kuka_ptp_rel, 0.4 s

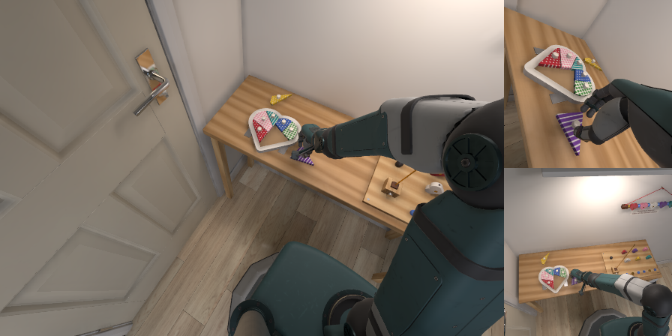R joints -39 20 130 -7 0, 419 314 50, 0 0 -100, 78 63 0, 27, tips 15 26 125, 24 68 125, 7 68 125. Torso joints 487. Camera -9 211 689, 37 28 -89, 59 -80 0

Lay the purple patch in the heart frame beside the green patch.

PTP_REL {A1 0.05, A2 1.13, A3 -0.07, A4 -0.95, A5 -0.03}
GRIP(16.2)
SET_thumb({thumb_x -0.2, thumb_y 6.5, thumb_z 0.0})
SET_index({index_x 0.0, index_y -4.9, index_z 0.0})
SET_middle({middle_x 0.0, middle_y -5.5, middle_z 0.0})
